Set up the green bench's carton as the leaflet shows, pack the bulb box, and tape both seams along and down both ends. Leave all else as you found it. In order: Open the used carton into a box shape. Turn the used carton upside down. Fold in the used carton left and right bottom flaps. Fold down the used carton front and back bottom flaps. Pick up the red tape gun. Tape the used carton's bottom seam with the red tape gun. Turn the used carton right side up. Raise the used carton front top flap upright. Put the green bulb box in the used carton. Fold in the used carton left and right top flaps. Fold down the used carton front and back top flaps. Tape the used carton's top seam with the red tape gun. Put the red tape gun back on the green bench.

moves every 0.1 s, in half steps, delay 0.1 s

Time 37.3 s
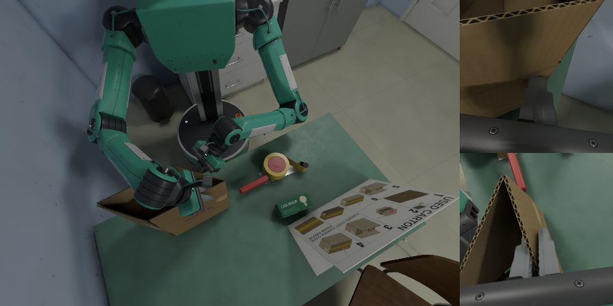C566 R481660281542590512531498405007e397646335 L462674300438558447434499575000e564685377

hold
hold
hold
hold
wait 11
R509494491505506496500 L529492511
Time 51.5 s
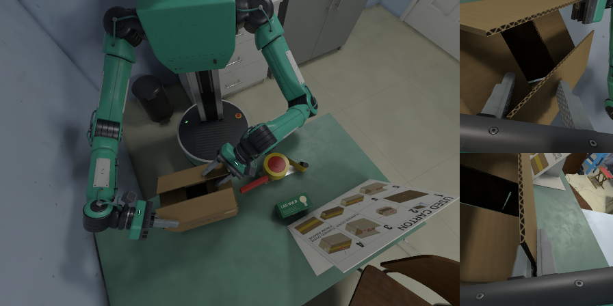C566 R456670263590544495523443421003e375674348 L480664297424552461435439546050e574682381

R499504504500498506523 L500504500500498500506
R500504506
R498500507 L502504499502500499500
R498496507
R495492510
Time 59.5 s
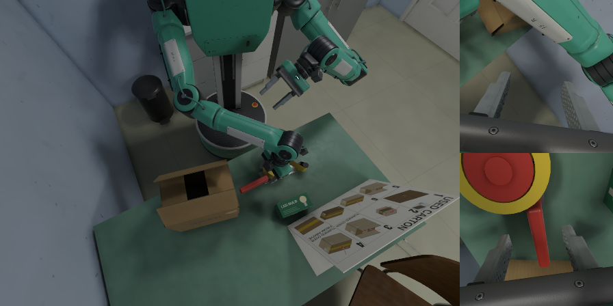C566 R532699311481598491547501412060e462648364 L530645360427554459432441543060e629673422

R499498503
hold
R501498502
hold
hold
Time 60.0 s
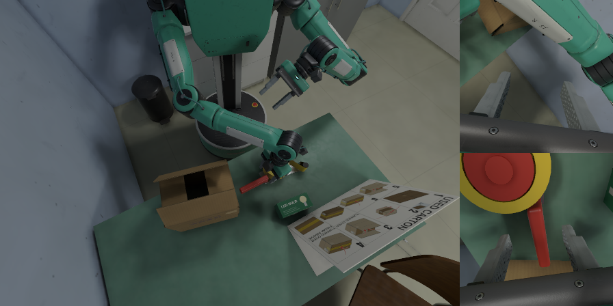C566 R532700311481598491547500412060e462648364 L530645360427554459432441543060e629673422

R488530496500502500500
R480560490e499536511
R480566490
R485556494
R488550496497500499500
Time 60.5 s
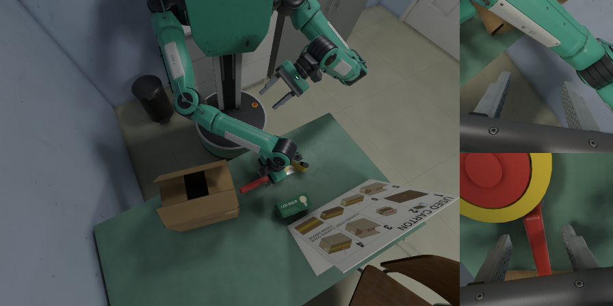C566 R528713309481598491546501411060e461655366 L529645360427555459432441543060e629674422

R489548499
R491528499
hold
R499498503
hold
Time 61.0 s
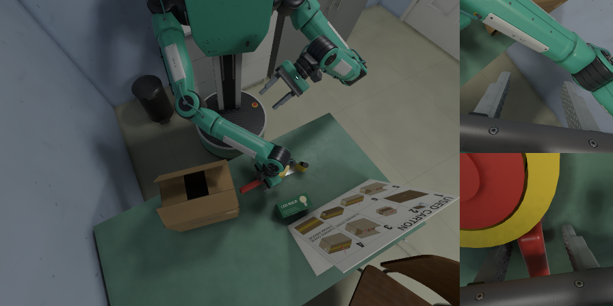C566 R527720308481598490546500411060e461658366 L529645360427555459432441543060e629674422

hold
hold
R496496501
R494496502
hold
hold
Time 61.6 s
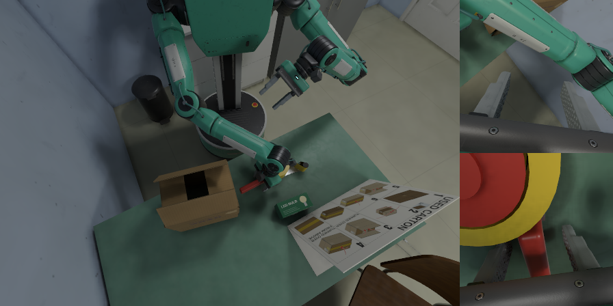C566 R527720308481598490546500411060e460658366 L529645360427555459432441543060e629674422

hold
R498498501500500500460
R498498501500500500460
R499498503500500500460
R499498503500500500461
hold
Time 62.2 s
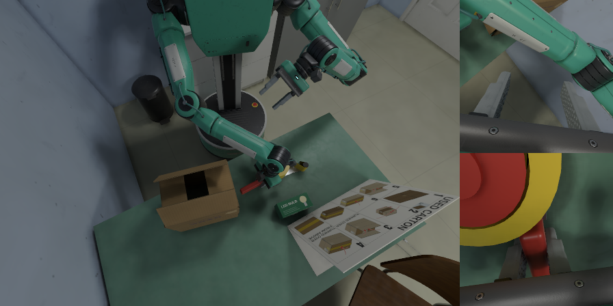C566 R527720308481598490546500411022e461658366 L529645360427555459432441543060e629674422

hold
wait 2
R497460503 L532526496491504491500
R499424503499502498500 L568556488480508479500
R507408502501510496500 L580566486477508476500
R511416501502518493500 L580566486479508475500
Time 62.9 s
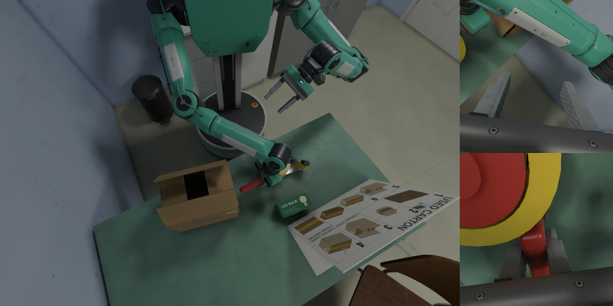C566 R527710308481598490545499411022e459652364 L539653358431558456428452551060e636674434

R513440496501526489500 L579568484479508475500
R517464494501532485500 L579568484477508476500
R519478494499534485500 L579566484477508476500
R521480493499534485500 L579566484477510474500
R519480494499534485500 L577564485479510473500
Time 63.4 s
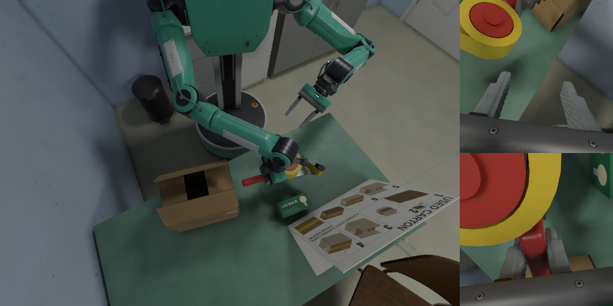C566 R533698306489599494514496401022e463648364 L564673353442563448425485565060e645670453

R519480494499534485500 L571560487480508477500
R521480493499534484500 L546536491487504485500
R521478493499532484500 L515510499
R518478492499534485500e519496506
R520478491501534485500
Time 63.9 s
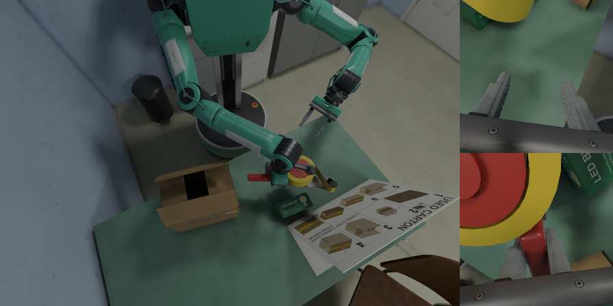C566 R539694303500600496481496402022e467646365 L574682351448564444427500568060e648667461

R521480493499532484500
R521478493497534484500
R518480492499534485500
R518478492499534485500
R521478493499534484500
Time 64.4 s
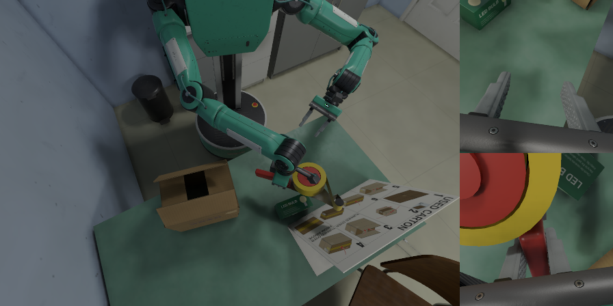C566 R545689300510599494449500414022e470644366 L574682351448564444427499568060e648667461

R521478493497534484500
R520480491497534486500
R518480492499534485500
R517480494499534485500
R516482499500534487500
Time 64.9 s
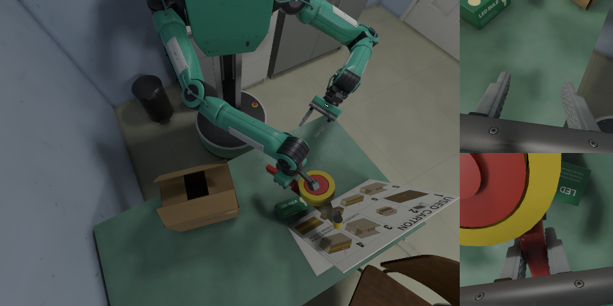C566 R551685298519598489424508435022e471643366 L574682351448564444427499568060e648668461

R515488508501534489500
R513492513504534492500
R509498520506534494500
R509500527507534496500e511518507
R506506532508534499500
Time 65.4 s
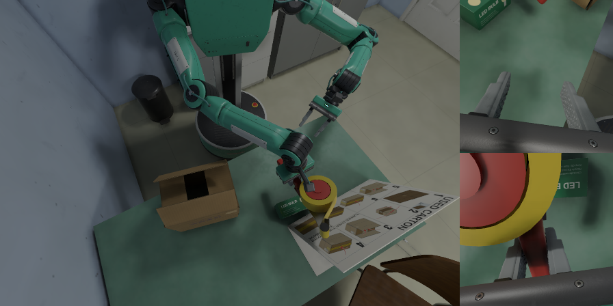C566 R555685301520597487408515465022e472646367 L574682351448564444427499568060e648668461

R504508539511532501500
R502508539513532500500
R502508539513534500500
R503510541513534500500
R503510541513532502500
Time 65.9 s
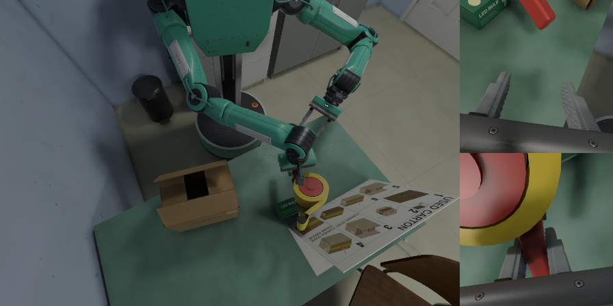C566 R556689312516599495401516499022e474651369 L574682351448564444427499568060e648668461

R503510541513532502500e508506504
R505510540511532503500e503504503
R504510539511532501500e506512504
R503510541513534500500e506516506
R503510541513534502500e501506504 Le494510496
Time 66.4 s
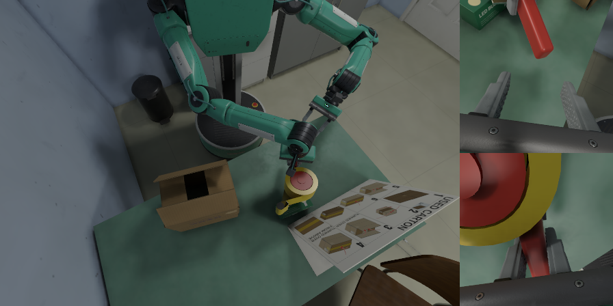C566 R558692321513599503405512528022e474655371 L574682351448564444427499568060e648667461

R505510540513532502500e500502500
R504508539511532503500e497500497
R503508541511532503500e495504497
R502508539513532502500
R504508537511530503500e502512506
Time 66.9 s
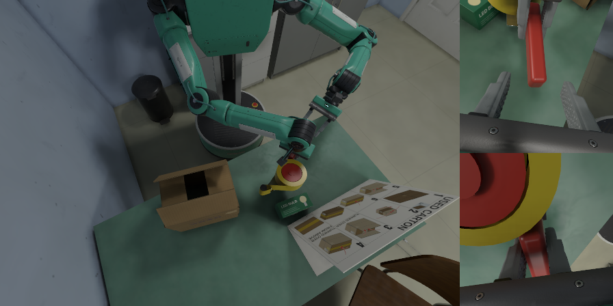C566 R559697333514598514421503561022e472658370 L574682351448564444427499568060e647669461

R504504524507520502500e503502501
hold
hold
hold
R496494501496500501500
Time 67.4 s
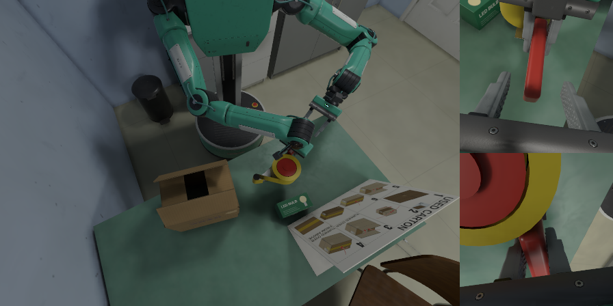C566 R560698336514598516426499568022e471659371 L574682351448564444427499568060e647669460

hold
R496496501 L496496501
L494496502
hold
hold
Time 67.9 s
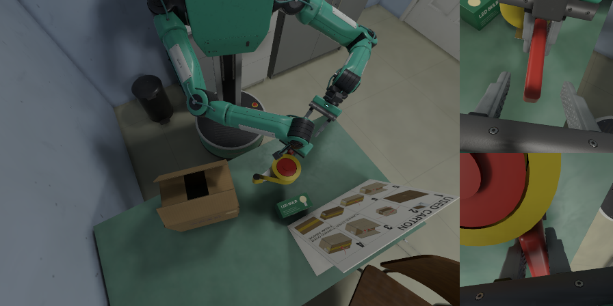C566 R560698336514598516427500568022e471659370 L574682351448564444427499568060e647669460

hold
L477524480501500497500
L456550458503500495500
L451554453
L461544465
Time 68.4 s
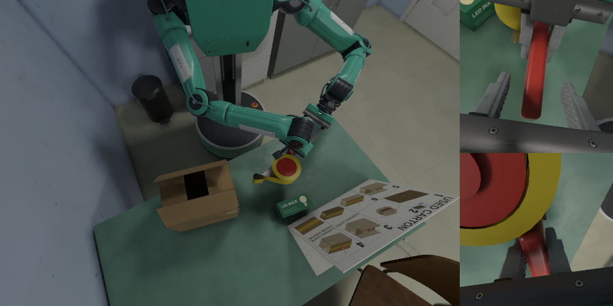C566 R560698335514598516427500568022e471659370 L567690344449566445427500568060e641678451

L477524482
hold
hold
hold
L499496503500500500460
L499496503500500500460
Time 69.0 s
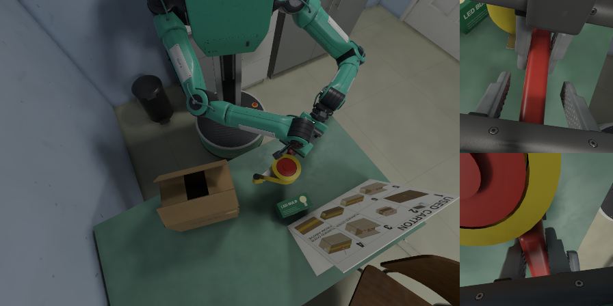C566 R560698336514598516427500568022e471659371 L564694341449566445426500568060e638680449

L499498503500500500460
L496498501500500500461
L493498504
R500494500496500501500
hold
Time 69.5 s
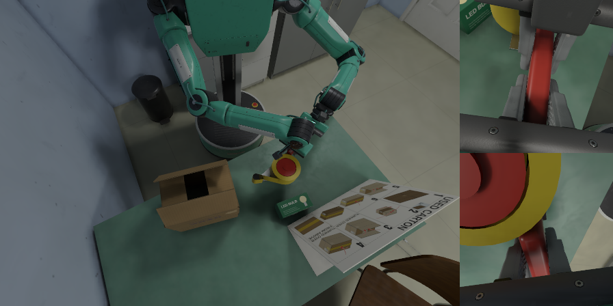C566 R560698336514598516426499568022e471659371 L565694341449566444426500567022e638680449

hold
R497496503498500501500
hold
R498494501
hold
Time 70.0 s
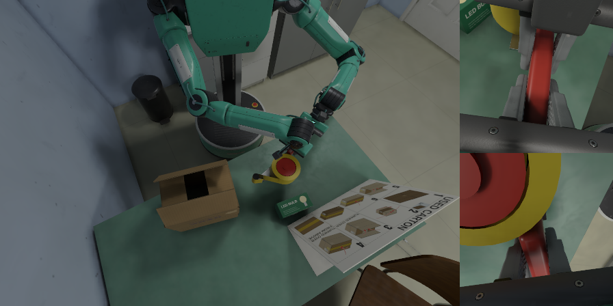C566 R560698336514598516427499568022e471659370 L565694341449566444426500567022e638680449

R498498501500500500538
hold
R498496501
hold
hold
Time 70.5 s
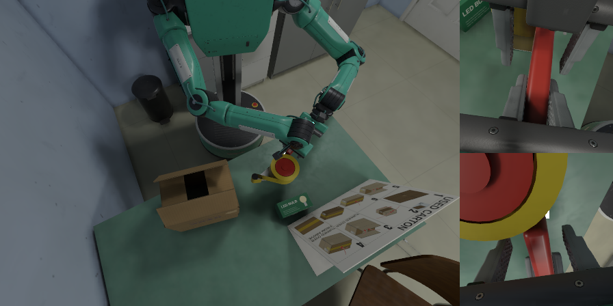C566 R560698336514598516427499568060e471659371 L564694341449567446427499568022e638680448

R496474499498500501500
R492442494e493458485
R487424492e491442478
R486420490e489436480
R489444493e497450486
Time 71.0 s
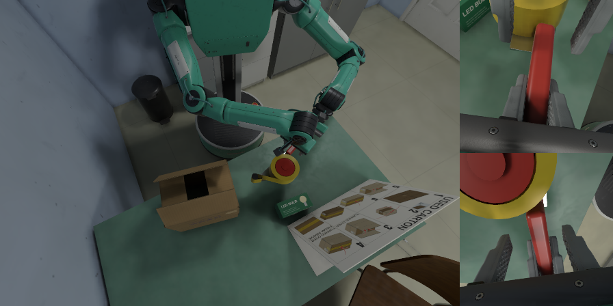C566 R558683333514598515427499568060e469648366 L564694341449567446427499568022e638680448

R493476498
hold
R499498503
R499496503499500498540
R496482514494490496540
R494464527485478494540
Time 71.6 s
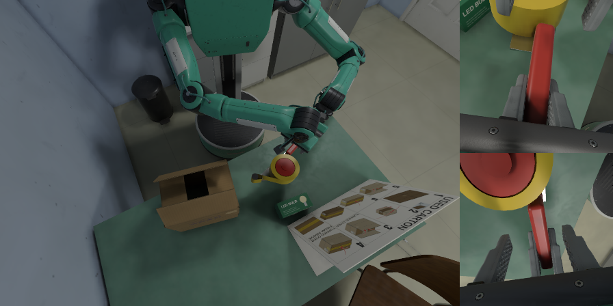C566 R558679334515598514425501566085e467645365 L564694341449567446426499568022e638680448

R493450536481472494525
R494448540482470491500
R494450538482470491500
R496450537483470493500
R496448537483470493500
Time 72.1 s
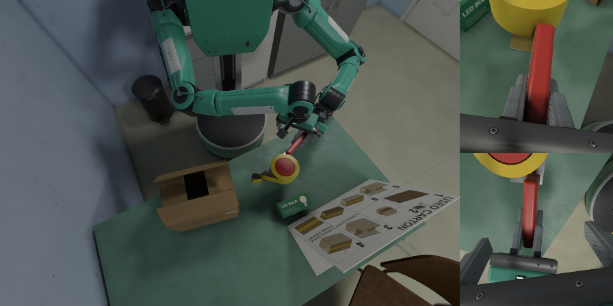C566 R557666343520598502410517541110e460642362 L564694341449567446426499568022e638680448

R496448539482472491500
R496448539482472491500
R496448537480470492500
R497446541482468491500
R496448537482470491500
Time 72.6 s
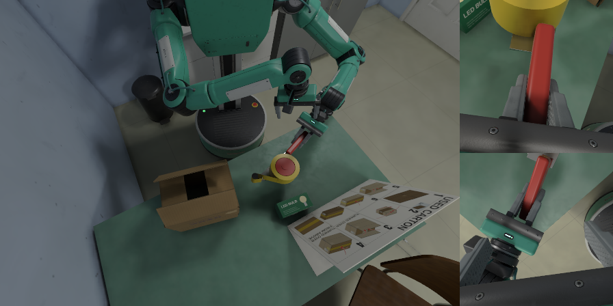C566 R556652353529595491405530510110e456637360 L564694341449567446427499568022e638680448

R496448537482472491500
R496448539483472493500
R496448539481470494500 L499466498490506495500
R496446539480470492500 L504426492480512485500
R496446539482470491500 L505400490477516480500
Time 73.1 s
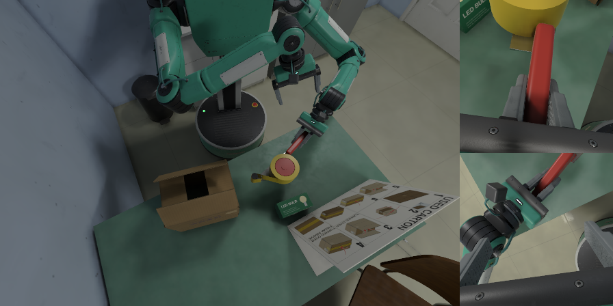C566 R556638363540590484409536478110e453631359 L565687340451567444430508571022e639677446

R496448539482470491500e497488499 L503398491477516480500
R497464528487480494500 L503398491475516481500
R498484513495492497500 L503398491475518481500
L505398490475518481500
L503400489477516482500
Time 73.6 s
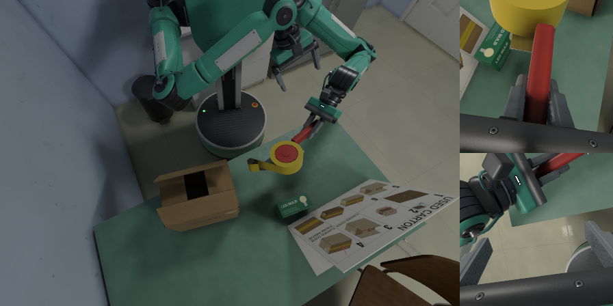C566 R556630369546587482415537461110e452628359 L566663338455566440446533577022e642667436

L503400489477516482500
L503398489475516481500
L501400491475516481500
L501398491475516483500
R497498503 L503398491477516482500
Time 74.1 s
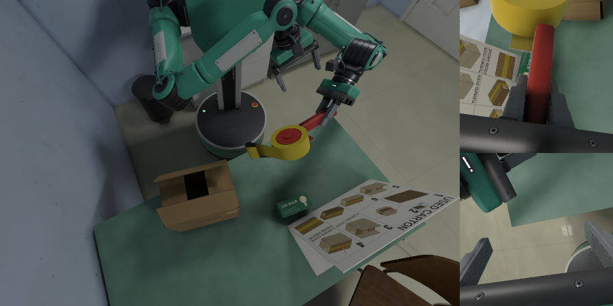C566 R556630368546587482415537462110e452628359 L568634335459562434470559575022e641655426

L503400491477516482500
L500430494482512489500
L497466499491504497500
hold
hold
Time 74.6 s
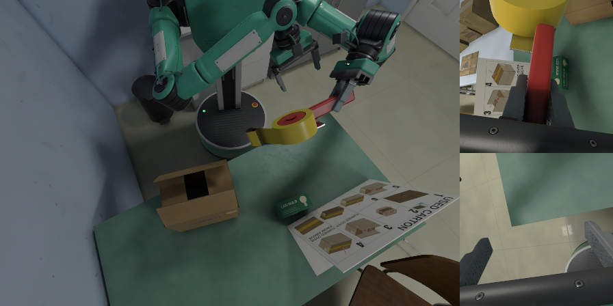C566 R555631369546587482415537462110e452628359 L569620333460560431483570570022e640648420

hold
B501496500
B502488500
B504477500
B507467500
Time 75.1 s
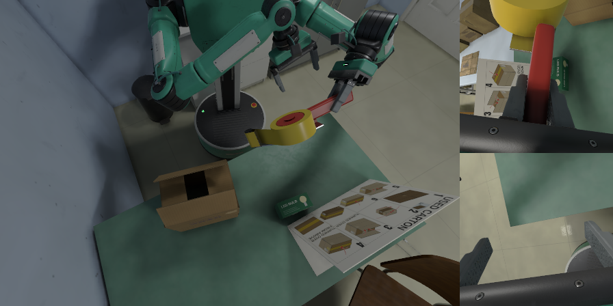C566 R549631367546587482415537462110e447628357 L563620331460560431483570570022e635648419

L489494499497500503500 B509458499
L494496500 B510450499
L499496503497500505500 B511443500
B512439500
B513437499
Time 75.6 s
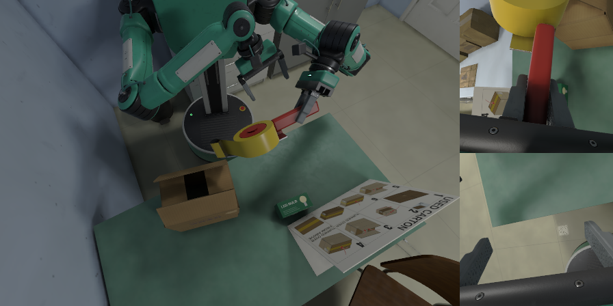C566 R523630358546587482415537462110e420628348 L536620322459559430483570569022e608649410

B513435499
L496496501497500503500 B512436500
B512439499
B511444499
B510450499
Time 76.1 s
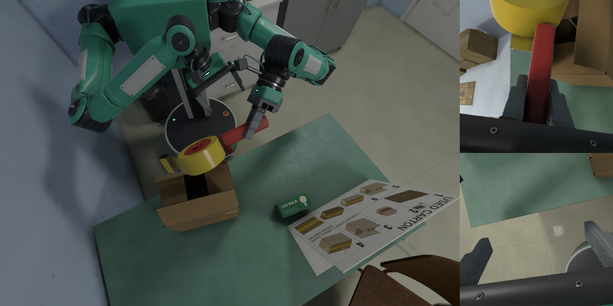C566 R490630347546587482415537462110e387628338 L502620311459558430483570569022e575649399

B508458500
L501496504 B507467500
B505477500
B502488500
hold
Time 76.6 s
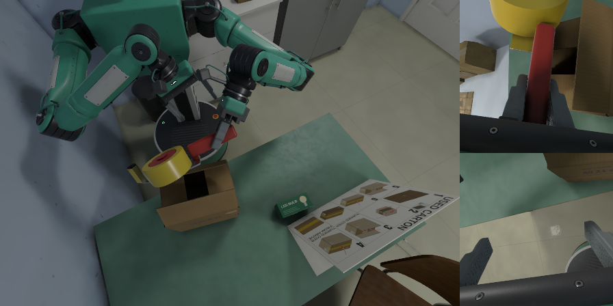C566 R474630341546587482415537462110e371628332 L487621306459559430483570569022e560649394

hold
hold
hold
hold
hold
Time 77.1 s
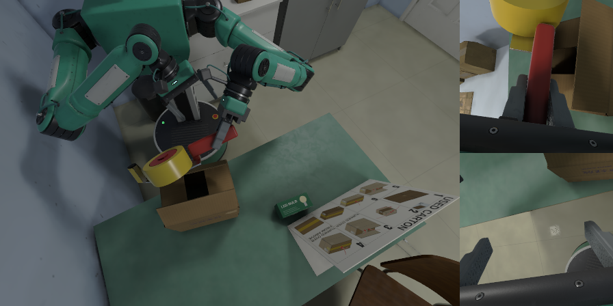C566 R474631341546587482415537462110e371628333 L487621306459558430483570569022e560649394

hold
hold
hold
hold
R507514496492488494500 L530490501489508493500
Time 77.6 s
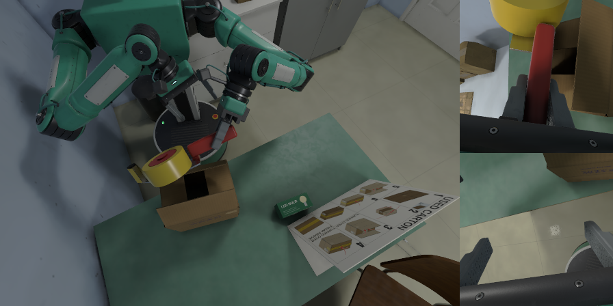C566 R475631342546587482415537462110e371628333 L488621306459558430483570569022e560649394

R518530492482476489500 L561486501480514484500
R524536490477472487500 L576484500477516482500
R524536490479472486500 L576484500477514482500
R520536489479472488500 L573482499477514480500
R520536489479472486500 L571482498477516480500
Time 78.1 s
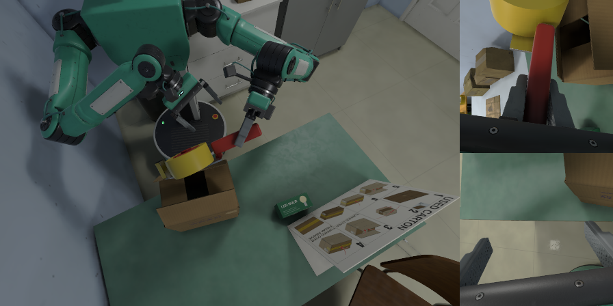C566 R482641338561576480434535433110e367638333 L509617306459553426511584554022e567648407

R520534491479472486500 L573482499477516482500
R522534491479472486500 L573484499477514482500
R522534491479470486500 L573484499477514480500
R520534491479472488500 L571484499477516480500
R520536491479472488500 L571482499477516482500
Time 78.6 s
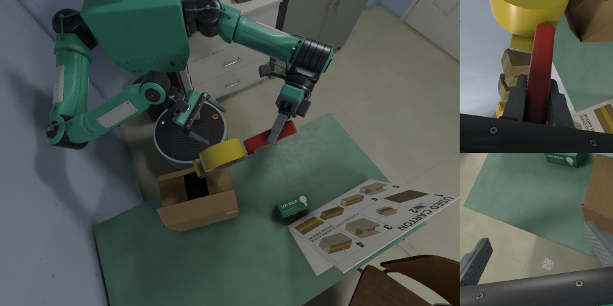C566 R488652335575564484459526412110e361650334 L530614305457546423536587532022e571646417

R520534491479472486500 L571482499477514482500
R518530485479472486500 L570484500477514480500
R513524477479472488500 L565484499479514482500
R506512454480472492500 L540486501487510492500
R496496432482474496500
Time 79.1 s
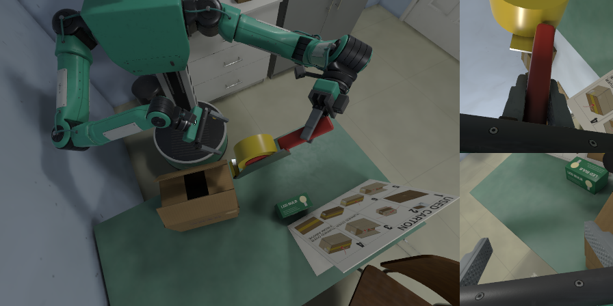C566 R492658326584554494486511402110e358656336 L546611305454541421552584514022e572646421

R483476417485478501500
R475460411489486506500
R472452410492490507500
R473454412494490508500 L499496503499500503500
R472454410494490508500
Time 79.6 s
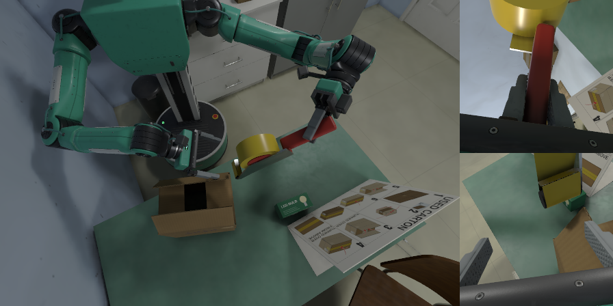C566 R487648301581558501499503400110e358646333 L546612305455541421553584514022e572646421

R474456414494492506500
R481474449495496504500 L495494504
R491490486
hold
hold
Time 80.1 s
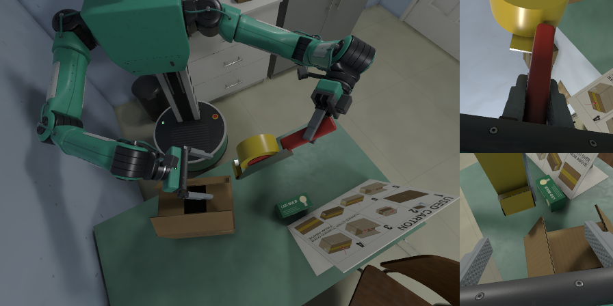C566 R484644291580560502502500400110e362640332 L546612305455541421553584514022e572646421

hold
R499498503
L496494501
hold
hold
L497494503
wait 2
R494498458500516500500 L485450499500500500500
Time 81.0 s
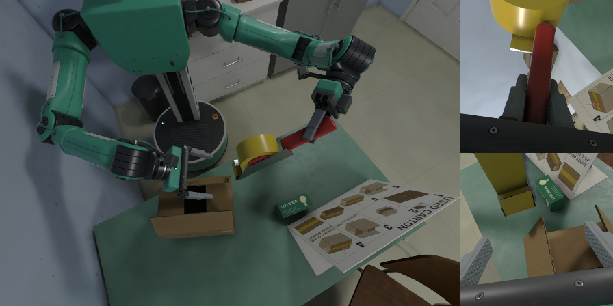C566 R484644291580560502502500400110e362640332 L546611304455541421553584514022e572646421

R494504420500530500500 L473406496501500497500
R494522430500524500500 L466386494499500498500
R494544462499514498500 L466390494499502498500
R497554486 L469388496499502498500
R497558499 L469386496497500499500
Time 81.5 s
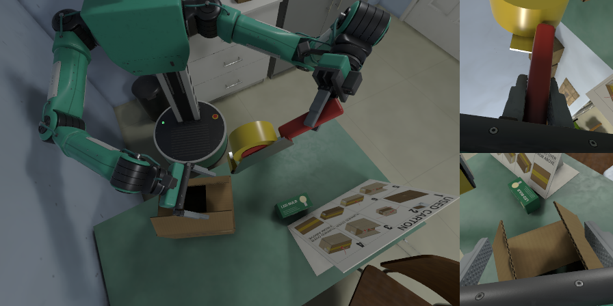C566 R483651277579560488485500401110e364642333 L539588303456545422557581515022e567633402

R497556503497502497500 L469388496497500499500
R497558503498502494500 L465392495499500498500
R497556503501500496500 L450404489498500494500
R496554501499500496500 L436418483499502490500
R496548501499504496500 L420444480500504487500
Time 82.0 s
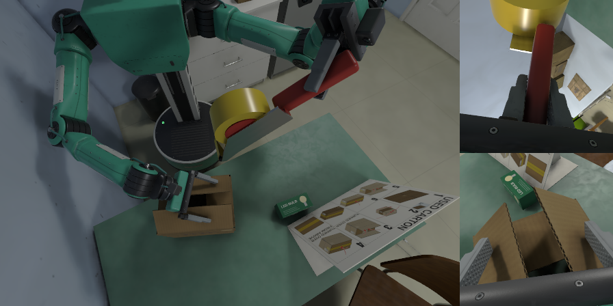C566 R484664278582556487485500401110e361651335 L529561300459548423563576515022e557613386

R496544499501508496500 L404468477501504485500
R497536497500520500500 L398488473503502482500
R497526497501532504500 L396496471503504482500
R497520499501538504500e494500500 L396498473501504483500e443474454
R497518499501538504500 L397498475500504481500
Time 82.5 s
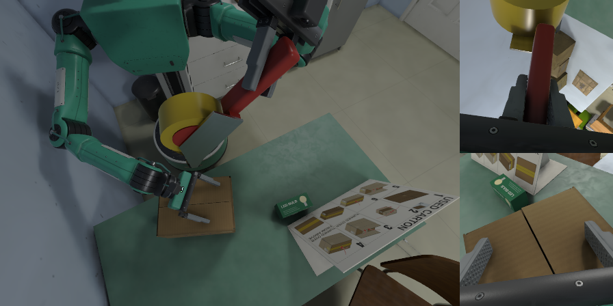C566 R483669277580553473468500405110e358654335 L503556292467558425576563515022e543602375

R496518501501538504500 L395498476502504480500
R496518499502538506500 L394498474503504482500
R497518499504538507500 L396498473503504482500
R497516497507538508500 L399498475503504482500
R497516497507538508500 L399498475503504482500
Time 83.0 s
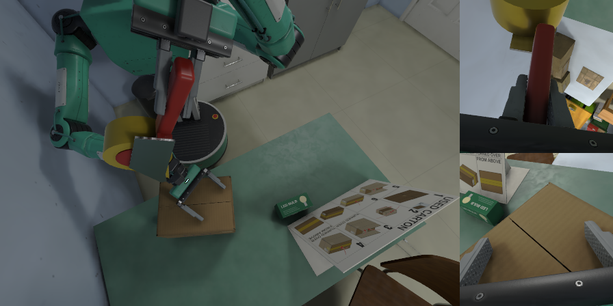C566 R483669277566554448438500422110e361655336 L475556284477565428588546513022e525592365

R497514499507538508500 L397498475502504480500
R496516499512534511500 L397500475502504480500e405468473
R496516499517528513500 L399506476502504480500
R497518499525520517500 L406528476501504483500
R497520499528514520500 L419548478501504485500
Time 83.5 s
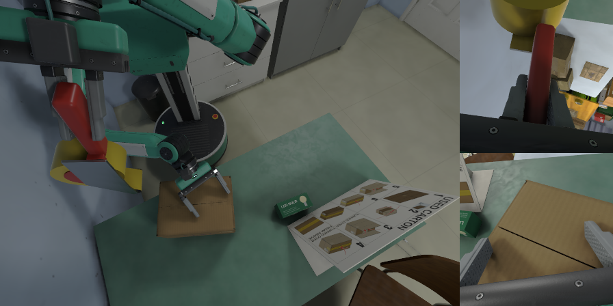C566 R483669276544564437418500443110e373651336 L447558277489571430596526511022e502584359

R500520500520508515500 L437574483503504489500
L454590488502502493500
L468598492500502494500
R497518499503502503500 L471600495503502495500e501558478
L473602494503502495500e497560478
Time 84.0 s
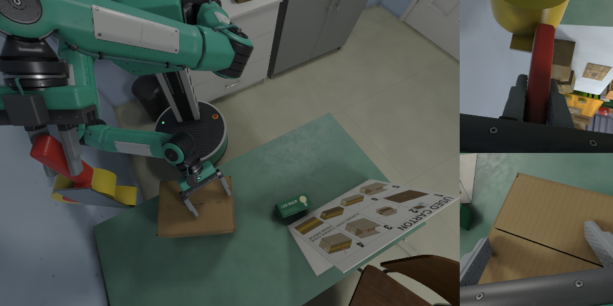C566 R483670276537573442416500446110e376649336 L432584272495573431598516510022e499595353

L471602495501502496500e496556480
R498518501503502503500 L475600496501502496500e499552485
L482594497e500550487
L491584499501500497500e506548492
L501574502e511544494
